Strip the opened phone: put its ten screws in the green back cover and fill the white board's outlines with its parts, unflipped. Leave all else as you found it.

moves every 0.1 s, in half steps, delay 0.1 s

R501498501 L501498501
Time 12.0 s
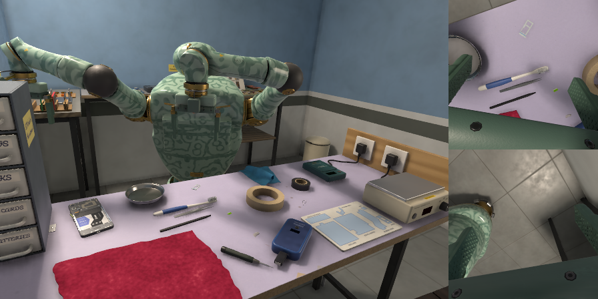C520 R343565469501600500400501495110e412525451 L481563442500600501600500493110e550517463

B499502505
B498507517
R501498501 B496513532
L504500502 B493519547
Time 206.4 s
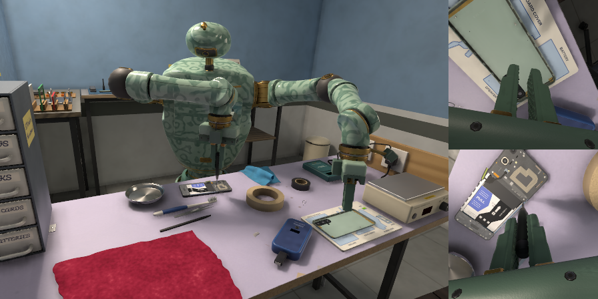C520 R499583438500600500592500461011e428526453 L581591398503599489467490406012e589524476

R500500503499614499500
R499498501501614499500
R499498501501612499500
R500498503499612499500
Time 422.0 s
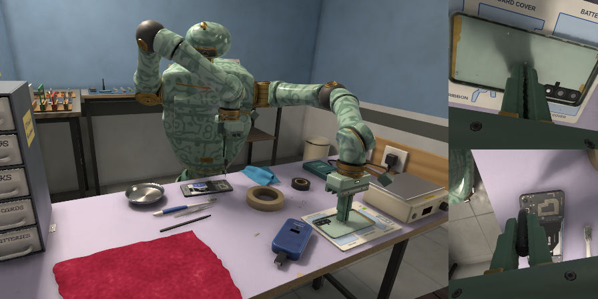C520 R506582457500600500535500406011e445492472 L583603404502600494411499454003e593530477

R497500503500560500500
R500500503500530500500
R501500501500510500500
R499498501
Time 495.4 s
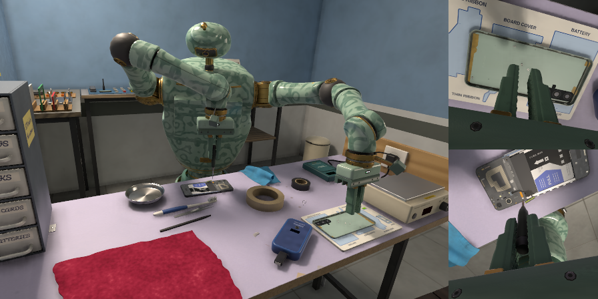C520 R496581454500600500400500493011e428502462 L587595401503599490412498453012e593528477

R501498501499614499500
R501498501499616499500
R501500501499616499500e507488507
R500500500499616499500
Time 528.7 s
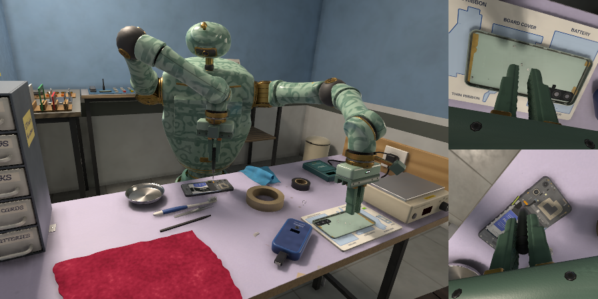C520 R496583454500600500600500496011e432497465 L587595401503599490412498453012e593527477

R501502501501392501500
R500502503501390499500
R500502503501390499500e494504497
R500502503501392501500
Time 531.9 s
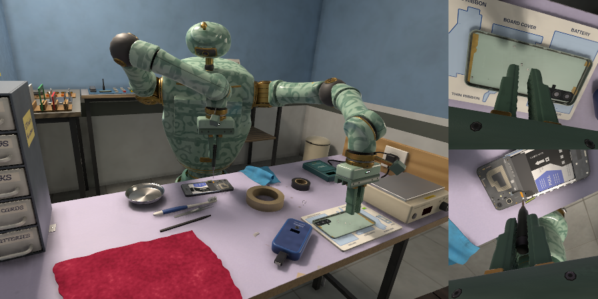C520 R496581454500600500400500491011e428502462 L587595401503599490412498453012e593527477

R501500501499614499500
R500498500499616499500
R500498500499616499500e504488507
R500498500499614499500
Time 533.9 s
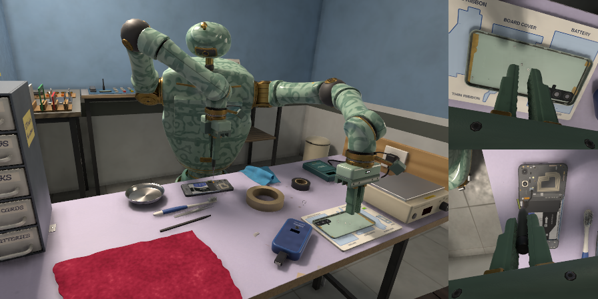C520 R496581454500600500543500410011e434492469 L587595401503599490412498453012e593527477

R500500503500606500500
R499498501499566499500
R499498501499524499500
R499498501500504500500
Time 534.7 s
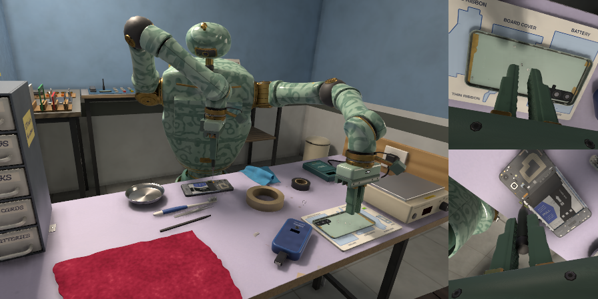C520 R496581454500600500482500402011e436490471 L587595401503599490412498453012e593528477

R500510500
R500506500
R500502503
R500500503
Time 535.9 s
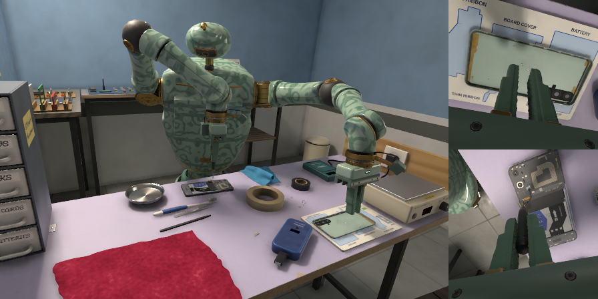C520 R496583454500600500530500405011e435492469 L587595401503599490412498453012e593528477

R500502500501390499500
R501502501501392501500
R501502501501392501500
R501502501503390500500
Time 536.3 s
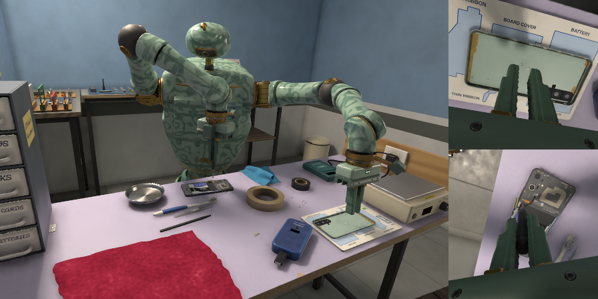C520 R496583454499600500590500455011e433496466 L587595401503599490412498453012e593528477

R501502501503390500500
R501502501501390499500
R500502503500390500500e495508494
R500502503501390501500
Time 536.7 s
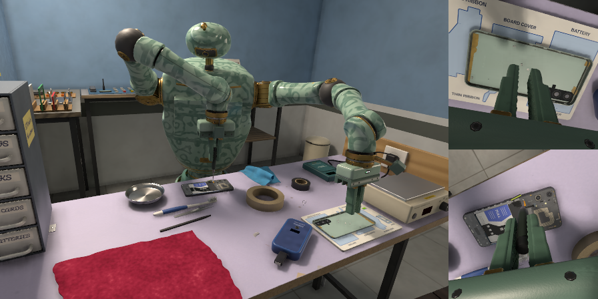C520 R496583454500600500594500535011e431499464 L587595401503599490412498453012e593528477

R500502503501390501500
R499502501503390500500
R499502501503392500500
R499502501501390501500
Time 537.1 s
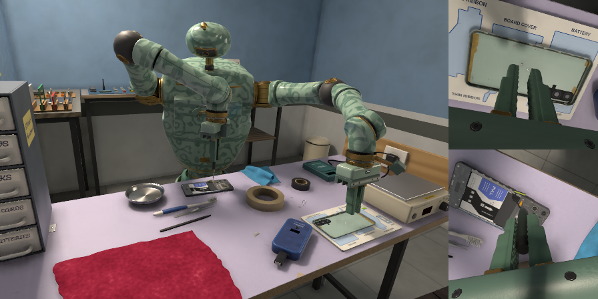C520 R496583454500600500538500593011e430500463 L587595401503599490412498453012e593528477

R500502503501390501500
R499502501501390501500e499502499
R499502501501390501500
R499502501501390501500
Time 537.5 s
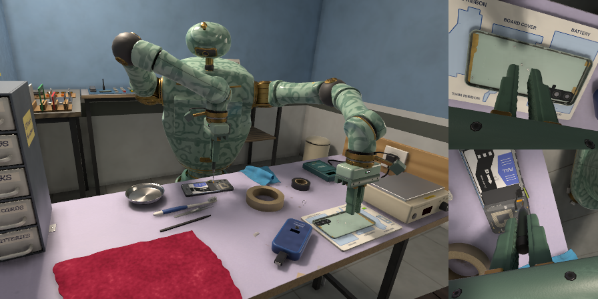C520 R496583454500600500458500591011e430502462 L587595401503599490412498453012e593527477

R499502501501390501500
R497502500501392501500
R497502500501390501500
R497502500501390501500
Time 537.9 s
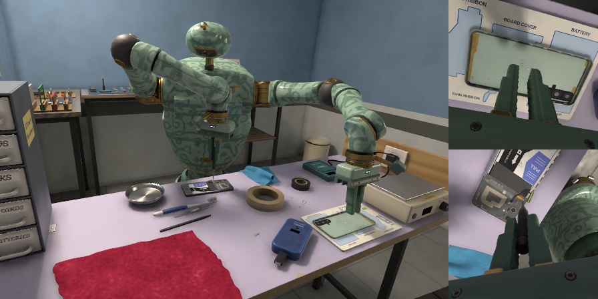C520 R496583454500600500405500531011e429503461 L587595401503599490412498453012e593527477

R497502500500390500500
R497502500500390500500
R497502500500390503500
R499502499500398503500
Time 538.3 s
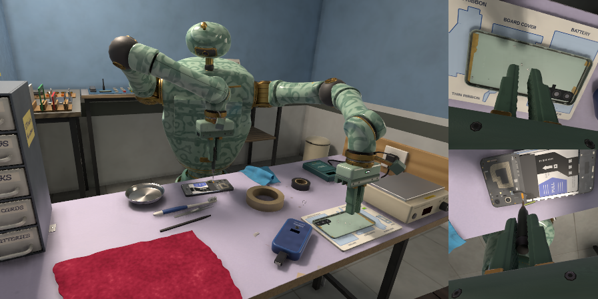C520 R496583454501600500413501451011e428504461 L587595401503599490412498453012e593527477

R499502499499436501500
hold
R500502500500496500500
hold
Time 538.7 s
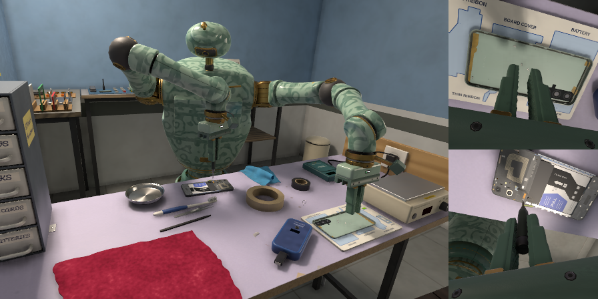C520 R496583454500600500438500422011e428505460 L587595401503599490412498453012e593527477

hold
R499496501
R499492501500502500500
R500490503500514500500e503490506
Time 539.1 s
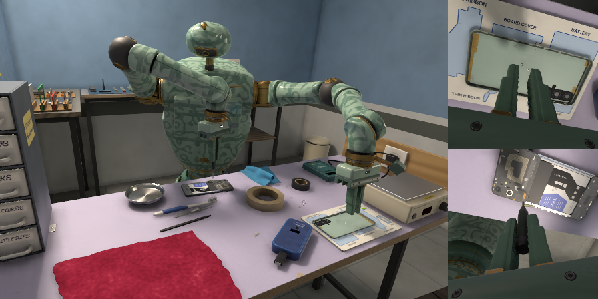C520 R496583454500600500438500422011e428505460 L587595401503599490412498453012e593527477

R501490501497530500500e505490506
R501492501497564500500e504492504
R500494503499598499500e501492504
R500496503500612497500
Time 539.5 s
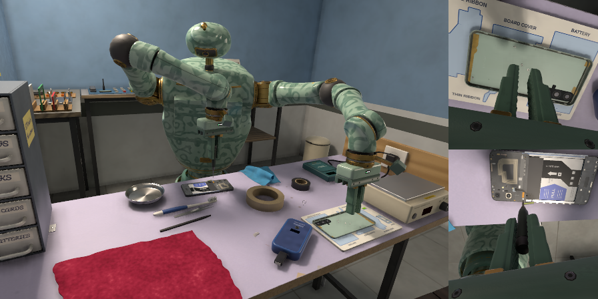C520 R496581454500600499414500449011e428503461 L587595401503599490412498453012e593527477

R500498500500616497500
R500500500499616499500
R501500501500614500500e505490506
R501498501500614500500
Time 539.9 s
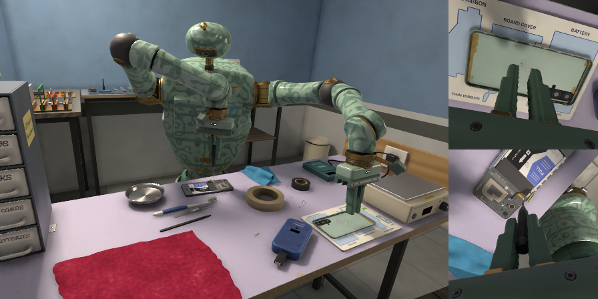C520 R496581454500600500406500534011e428502462 L587595401503599490412498453012e593528477

R501498501499614499500
R500498500499616499500
R500498500499616499500
R500498500499616499500
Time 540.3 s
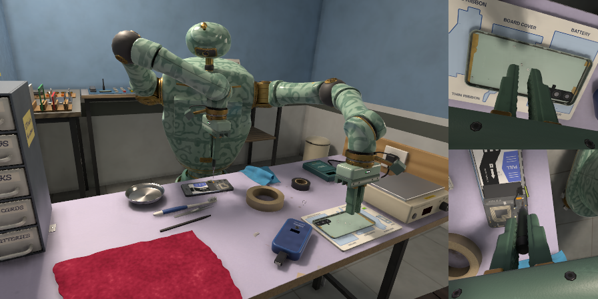C520 R496581454500600500465500594011e429500463 L587595401503599490412498453012e593527477

R499500501499614499500e505486509
R499500501499614499500
R500498500497616500500
R500498500500616500500
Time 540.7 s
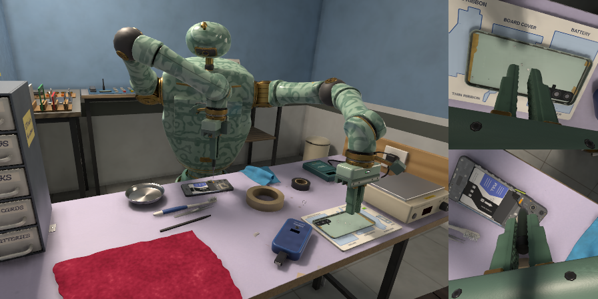C520 R496581454500600500549500587011e430498464 L587595401503599490412498453012e593527477

R500498500499616499500
R499498501499614499500
R497498503499614499500
R499500501499614499500e509484513
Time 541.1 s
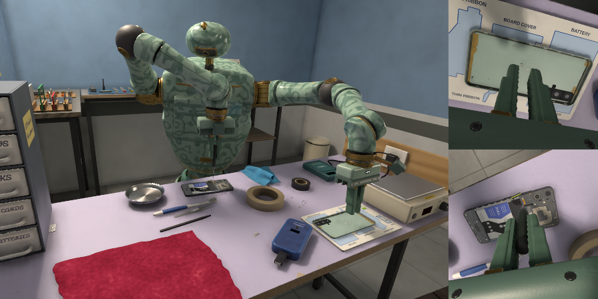C520 R496581454500600500598500518011e431496466 L587595401503599490412498453012e593527477

R499500501500616500500
R499498501500616500500
R499496501499614499500
R499498501499614499500e507492507
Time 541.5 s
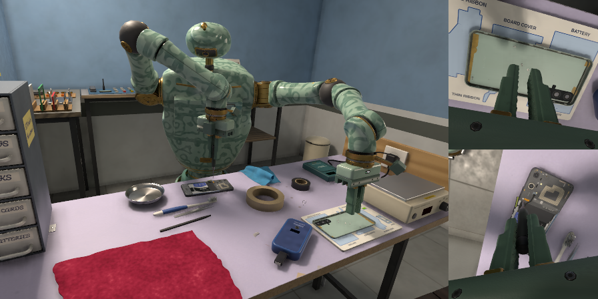C520 R496581454500600500577500436011e433493468 L587595401503599490412498453012e593527477

R500500503499616499500e501498501
R500500503500616500500
R499498501500608500500
R499498501499566499500
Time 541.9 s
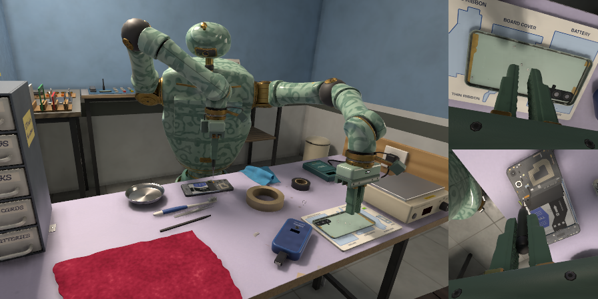C520 R496581454500600500502500400011e435491470 L587595401503599490412498453012e593527477

R500498503499524499500
R499498501500504500500
hold
R500500500
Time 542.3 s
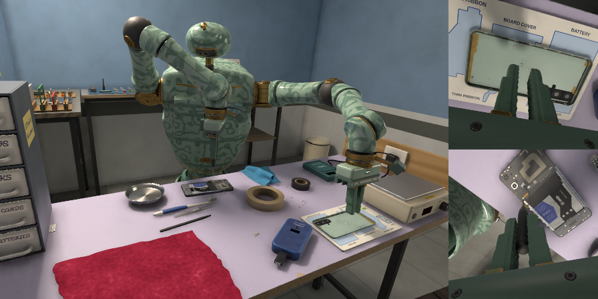C520 R496581454500600500482500402011e435490471 L587595401503599490412498453012e593528477

R501506501
R500510503
R499510501
R499506501
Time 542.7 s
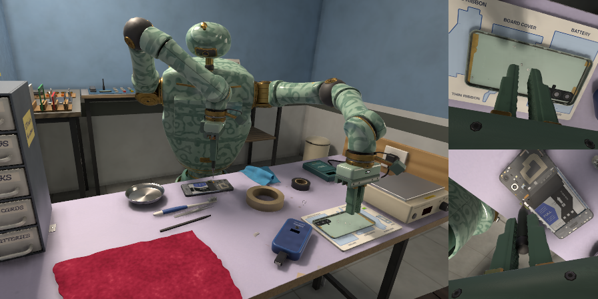C520 R496583454500600500482500402011e436491471 L587595401503599490412498453012e593528477

hold
hold
R500502500500482500500
R500502500501464501500
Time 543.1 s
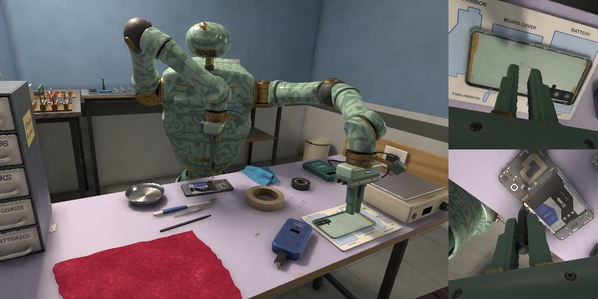C520 R496583454500600500484500401011e436491470 L587595401503599490412498453012e593527477

R500502500501444501500
R499502501500426500500
R499502501500410500500
R500502500501398501500
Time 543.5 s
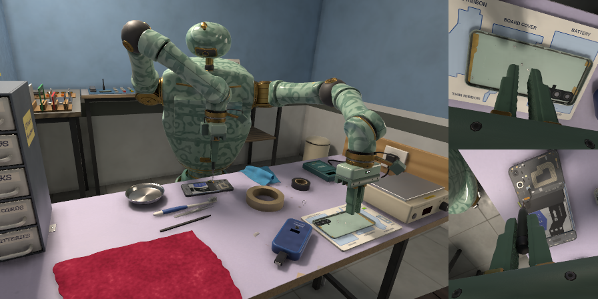C520 R496583454500600500530500405011e435493469 L587595401503599490412498453012e593528477

R501502501501392501500
R501502501501390501500
R501502501503390500500
R500500500503390500500
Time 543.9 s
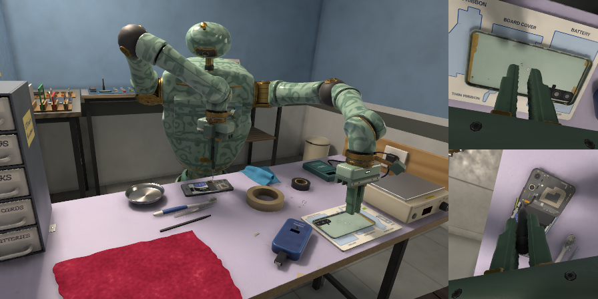C520 R496583454499600499590500456011e433496466 L587595401503599490412498453012e593528477

R500500500503390500500
R501500501500390500500
R500500503500390500500e496506496
R500500503503392500500
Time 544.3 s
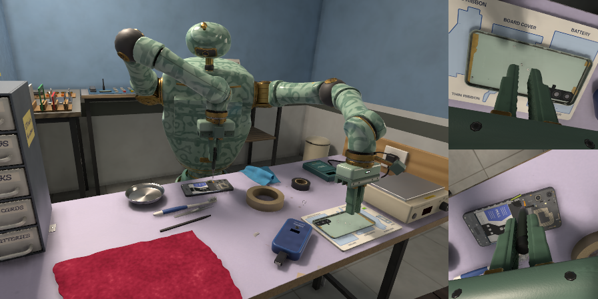C520 R496583454500600500593500536011e431499464 L587595401503599490412498453012e593528477

R501500501501390501500
R501500501501392501500
R500500500503392500500
R499500501501392499500
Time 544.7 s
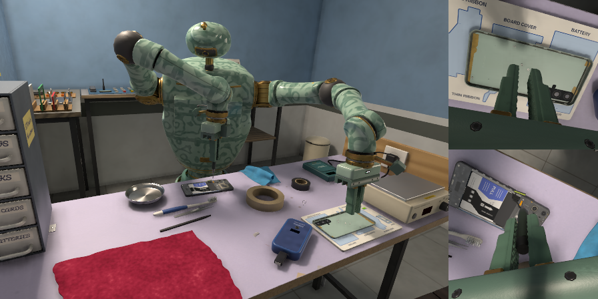C520 R496583454499600500536500593011e431500463 L587595401503599490412498453012e593527477

R500500503500392500500
R500500503500392500500
R499500501501390501500e497500500
R499500501501392501500
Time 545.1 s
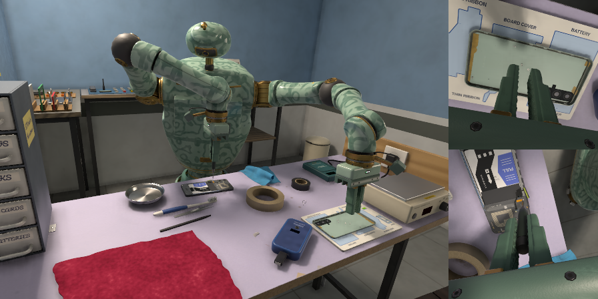C520 R496583454500600500457500590011e429502462 L587595401503599490412498453012e593527477

R499500501501392501500
R499500501501390501500
R499500501500390500500
R499500501500392500500
